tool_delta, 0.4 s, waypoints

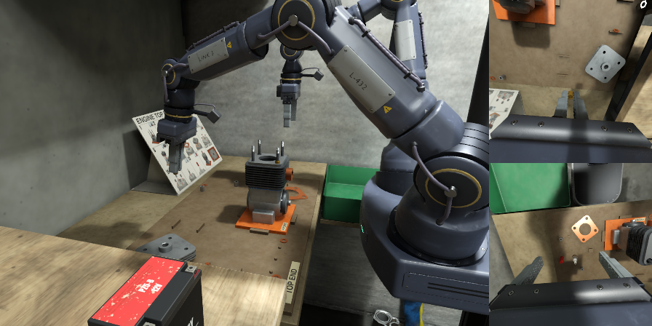R 150 191 1037, 0 100 0, -30 0 -95, 110. L -174 247 733, -15 99 4, -30 0 -96, 10. Base. Camera 1242, 0 31 95, 100 1 0

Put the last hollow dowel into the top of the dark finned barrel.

R500500500500500500500 L576407418500500500490 B500500500
